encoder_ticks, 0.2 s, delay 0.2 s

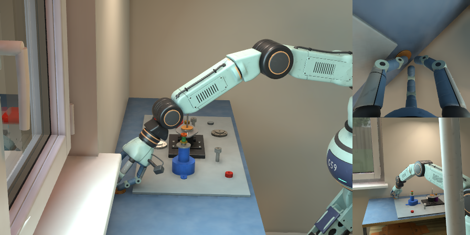R joints 0 62 49 -3 24 4, 800 -4 26, 59 -2 -81, 81 -2 59, 16, tips 0 -17 147, 13 8 147, -14 8 146. Torso joints 241. Base. Camera 1174 1484 781, -33 -88 -34, -94 34 3
2046,2753,2601,2009,2318,2097,16,0,-17,147,13,8,147,-14,8,146,241,0,0,2048

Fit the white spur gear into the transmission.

2021,2765,2591,2047,2299,2033,20,0,-21,149,14,8,147,-14,8,147,241,0,0,2048
